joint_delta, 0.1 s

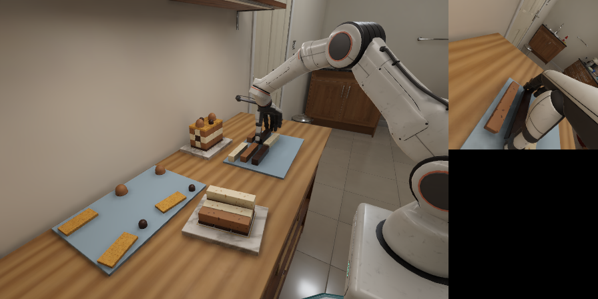R joints 33 46 75 -59 52 70, 636 -496 44, -1 -2 -100, 5 -100 2, 136, tips 22 -19 174, 30 149 177, 5 146 178, -18 143 173, -40 142 148. Torso joints 537. Base. Camera 261 506 509, 46 -75 -47, -85 -52 -1

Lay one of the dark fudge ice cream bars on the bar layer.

R496481499505528483493t500507502i500496501m500497500r500500500l500500500 B500500500
